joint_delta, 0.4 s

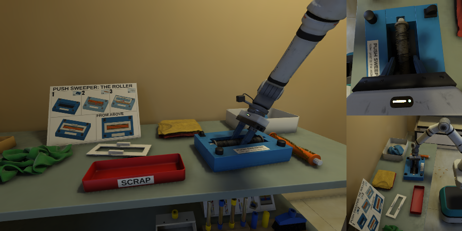R joints 13 36 106 40 51 52, 580 -2 50, 3 51 -86, 100 -7 0, 50. Torso joints 380. Base. Camera 107 379 316, 93 -24 -27, -26 -97 -3

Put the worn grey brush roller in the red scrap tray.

R500500499499501501460 B500500500
